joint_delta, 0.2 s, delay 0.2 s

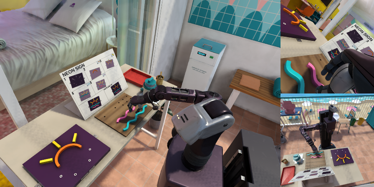R joints 109 115 -113 129 80 -38 1, 363 -365 92, 26 8 -96, 93 23 27, 20, tips 11 13 105, 18 48 106, 4 44 103, -7 27 56, -16 28 52. Torso joints 625. Base. Camera 139 314 812, 21 -74 -64, -94 -33 8

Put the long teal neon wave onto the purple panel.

R501579455435671519202500t499499500m500500500r499500501l501500500 B500500500
